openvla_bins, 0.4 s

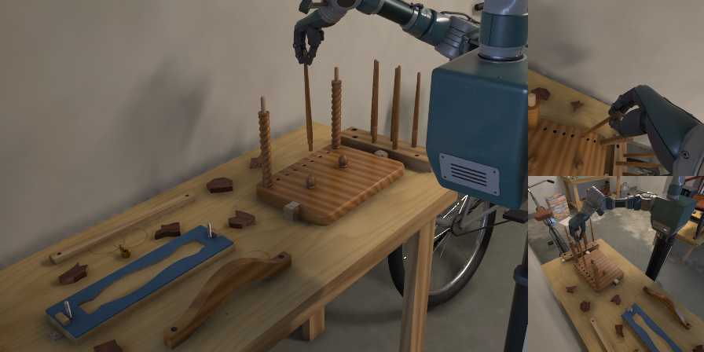R 109 -294 1494, -1 85 53, -59 -43 68, 0, tips 15 41 124, 24 58 126, 6 50 124, -10 40 60, -21 39 55. Base. Camera 1558, -5 -89 -46

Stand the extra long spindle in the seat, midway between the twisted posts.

120 144 135 128 128 128 1 128 128 128 128 128 128 128 128 128 128 128 128 128 128 128 128 128 128
